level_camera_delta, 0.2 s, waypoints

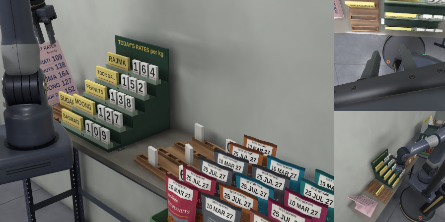R -429 412 1739, 15 98 12, 88 -8 -47, 40. Base. Camera 762, -1 37 93, 100 2 0

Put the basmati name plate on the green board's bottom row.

done
